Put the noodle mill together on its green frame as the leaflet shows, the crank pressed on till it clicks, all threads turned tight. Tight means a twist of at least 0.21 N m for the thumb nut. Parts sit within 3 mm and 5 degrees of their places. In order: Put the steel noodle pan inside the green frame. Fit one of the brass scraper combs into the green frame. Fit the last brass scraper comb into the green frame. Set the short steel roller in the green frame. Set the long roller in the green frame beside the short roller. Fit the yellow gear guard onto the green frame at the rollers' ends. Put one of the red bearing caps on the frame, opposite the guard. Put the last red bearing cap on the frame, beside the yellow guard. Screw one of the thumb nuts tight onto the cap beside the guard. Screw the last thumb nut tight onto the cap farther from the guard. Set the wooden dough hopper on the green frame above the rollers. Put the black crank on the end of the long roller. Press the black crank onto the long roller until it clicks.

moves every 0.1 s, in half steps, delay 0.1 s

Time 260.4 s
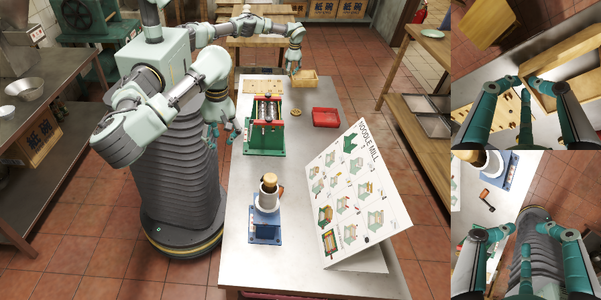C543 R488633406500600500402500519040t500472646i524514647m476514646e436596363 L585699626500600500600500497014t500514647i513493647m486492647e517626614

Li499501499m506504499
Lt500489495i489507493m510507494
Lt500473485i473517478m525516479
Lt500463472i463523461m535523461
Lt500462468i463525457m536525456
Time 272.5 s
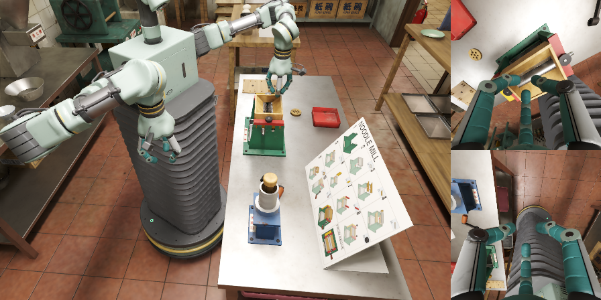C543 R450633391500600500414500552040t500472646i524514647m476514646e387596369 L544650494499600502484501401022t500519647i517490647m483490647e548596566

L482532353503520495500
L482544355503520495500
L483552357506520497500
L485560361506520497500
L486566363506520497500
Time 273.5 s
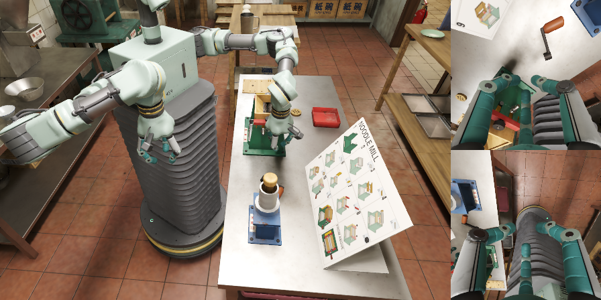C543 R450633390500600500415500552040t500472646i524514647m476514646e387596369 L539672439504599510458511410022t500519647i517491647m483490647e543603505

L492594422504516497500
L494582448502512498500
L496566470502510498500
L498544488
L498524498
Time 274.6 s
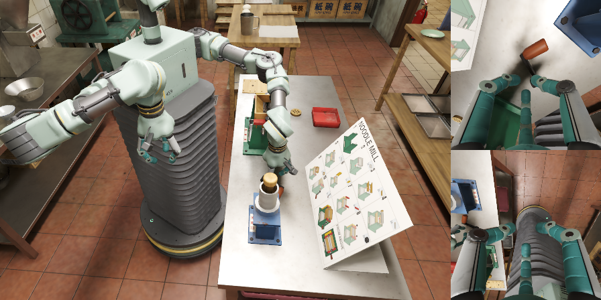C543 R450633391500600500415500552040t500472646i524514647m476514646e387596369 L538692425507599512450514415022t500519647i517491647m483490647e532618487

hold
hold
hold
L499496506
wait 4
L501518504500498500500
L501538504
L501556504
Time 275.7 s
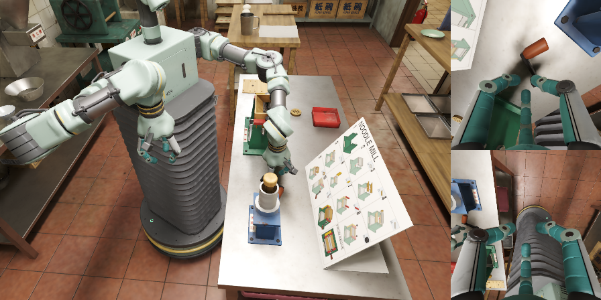C543 R450633391500600500415500552040t500472646i524514647m476514646e387596369 L537691425507599512450514415022t500519647i517491647m483490647e532618487

L500560502
L498560502
L498554502
L499538504
hold
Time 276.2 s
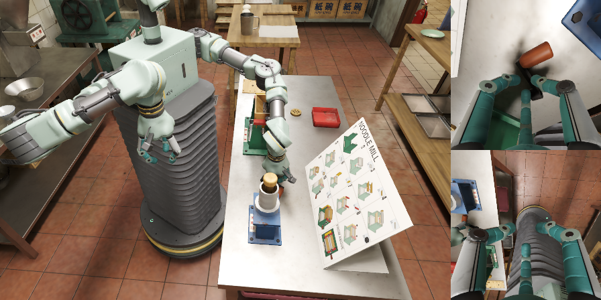C543 R450633391500600500415500552040t500472646i524514647m476514646e387596369 L538702425507599513450514414022t500519647i517491647m483490647e531625486

L499506504
Lt500496500i496502500m504502500
Lt500495500m505503500
Lt500495500i496502500
Lt500501500i495503500m505503500
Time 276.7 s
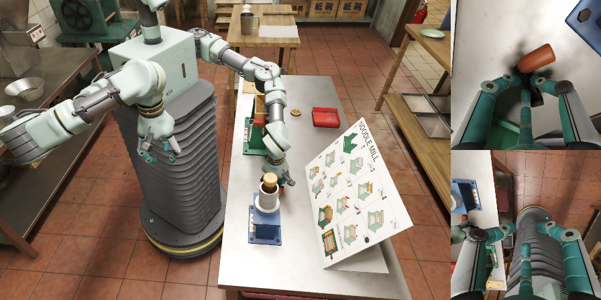C543 R450633391500600500415500552040t500472646i524514647m476514646e387596369 L538706425507599512450514414019t500517647i515491647m485491647e530627486

Lm505503500
Li495503500m505503500
Li495503499m506504499
Li495503499m506504499
Li495503499
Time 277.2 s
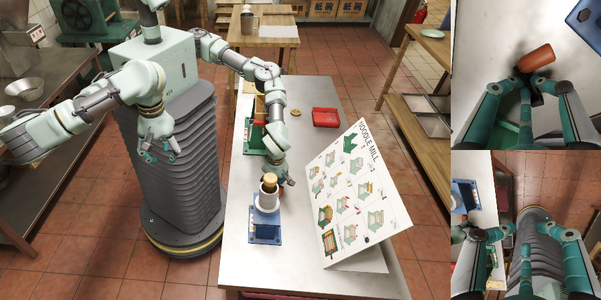C543 R450633391500600500415500552040t500472646i524514647m476514646e387596369 L538706425507599512450514414009t500517647i509495647m492495648e530627486

Lt500484492i482510488m518511487
Lt500470482i468519469m533519468
Lt500462471i461523451m540523449
Lt500464472i462522453m539523451
Lt500464473i462522454m540523452
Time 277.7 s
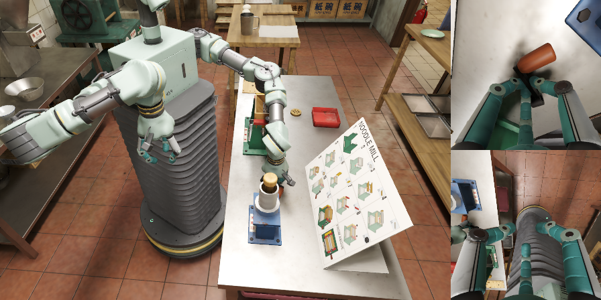C543 R450633391500600500415500552040t500472646i524514647m476514646e387596369 L538706425507599512450514414002t500515646i505497645m495497646e530627486

hold
hold
R518506515504502497500t500504500i495498500m504497500 L499474508498498500500m539523452
R540516526507504495500 L500452514498496500500
R569530542517508491500t500504501i495498500 L501424536498490500500
R589540553525510488500t500504501i495497500m504498501 L501410559500484500500
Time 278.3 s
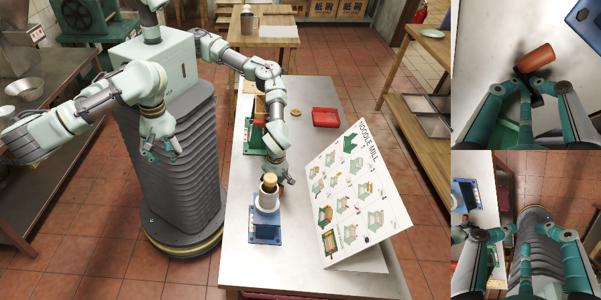C543 R451634391501600501415500552036t500474646i522513647m478513646e388596368 L538705425507599512451514414001t500514645i505497645m495497646e531626487

R603546564536516483500t500504500i495497500m504498500 L502402583500474500500
R609550567545518479500t500506500i495497500m504498500 L502402595500466500500
R611552566551522476500t500506500i495497500m505497500 L503406601500460500500
R611552566555524476500t500505500i495497500m505497500 L501412599500456500500e544452589
R611552566557524477500t500506500i495497500m505497500 L501424591500458502500e537464583
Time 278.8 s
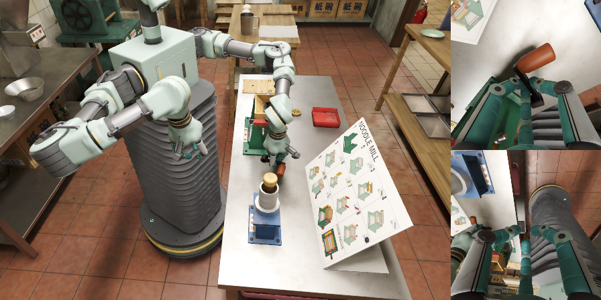C543 R469642402511597520419497559021t500481647i515509647m483510647e401606366 L538688438505599512463513408001t500514645i505497645m495497646e541613501

R613554566559522477500t500505500i495497500m505497500 L500436581500460502500
R613554566562522479500t500505500i495497500m505497500 L502450564500468502500
R613556566562520481500t500506500i495497500m505497500 L501464548502478500500
R613556566562520483500t500505500i495497500m505497500 L500476530502488500500
R613556564562518485500t500506499m505497499
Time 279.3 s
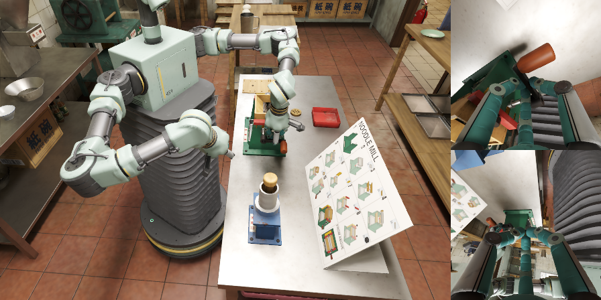C543 R494653417531578555428481567003t500490647i507505647m491505647e410624366 L539675454501599513490513401001t500514645i505497645m495497646e547606516

R611556564562516485500t500504498i494496497m506497497
R608554563561514487500t500505498i493495496m506496497
R598550558555512488500m506496497
R584542550547510491500t500505498i493496496
R565532541535508493500
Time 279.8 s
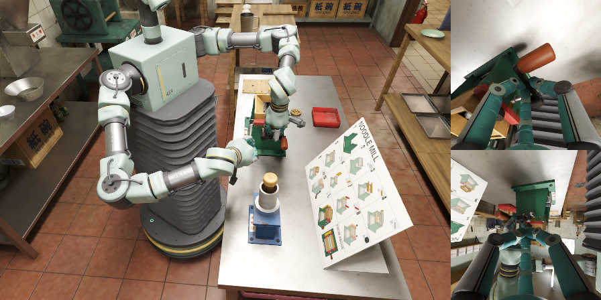C543 R516664429543546577432460562000t500492647i506503648m493504647e422646372 L539673456501599514492514401001t500514645i505497645m495497646e548605517

R547522531523506494500
R527512520
R514504510506502499500
R503500506502500500500
hold
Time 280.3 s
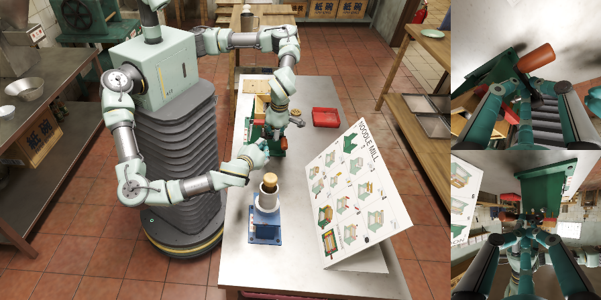C543 R526668435547532582432453557000t500493647i506504648m493504648e428656378 L539673456501599514492514401001t500514645i505497645m495497646e548605517

R498498502
Rt500504497
hold
hold
R499496504i494497496 L498498500
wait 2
Rt500504498
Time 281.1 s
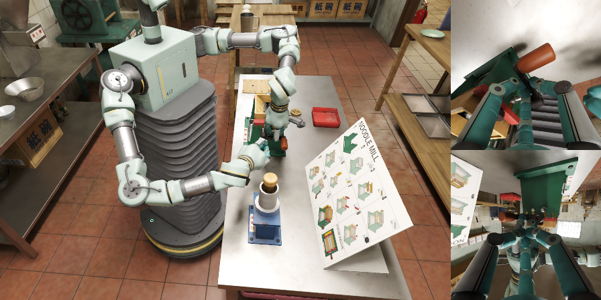C543 R526668435547531583432452556000t500492647i506503647m493503647e428657378 L539674456501599514492514401001t500514645i505497645m495497646e548605517

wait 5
R498516516 L499506506494500501500
R497534533 L498514512490500503500
R497554551 L498522516486500504500
R497556561 L499524520486500504500
R498546567 L499520522
